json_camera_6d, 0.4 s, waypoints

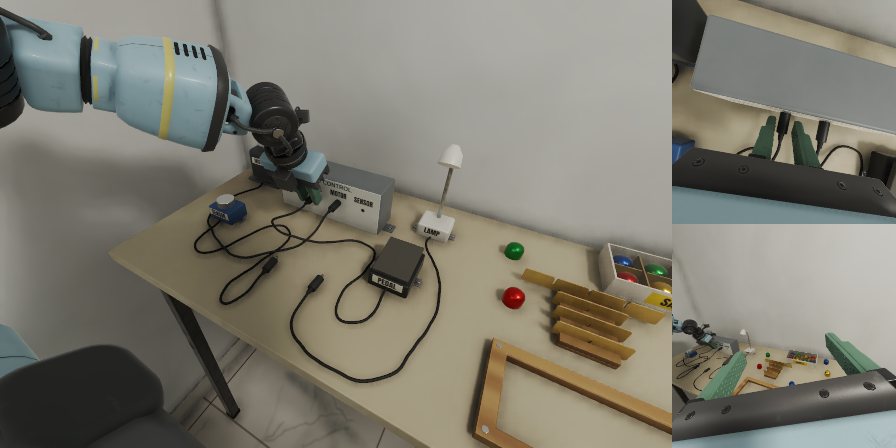R 393 84 -85, 13 -56 82, 98 -7 -20, 110. L -54 -57 624, 21 50 84, 87 30 -39, 23. Base. Head 33 38. Camera 1243, 0 -79 -62
{"right": {"position": [0.393, 0.084, -0.085], "rotation": [-0.168, -0.828, -0.535, 0.977, -0.068, -0.201], "gripper": 0.110}, "left": {"position": [-0.054, -0.057, 0.624], "rotation": [0.450, -0.814, 0.368, 0.869, 0.303, -0.391], "gripper": 0.023}, "base": [0.000, 0.000, 0.000], "head": [0.568, 0.666]}

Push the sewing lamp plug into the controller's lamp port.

{"right": {"position": [0.393, 0.084, -0.085], "rotation": [-0.168, -0.828, -0.535, 0.977, -0.068, -0.201], "gripper": 0.110}, "left": {"position": [-0.059, -0.063, 0.602], "rotation": [0.450, -0.813, 0.369, 0.869, 0.303, -0.392], "gripper": 0.023}, "base": [0.000, 0.000, 0.000], "head": [0.568, 0.666]}
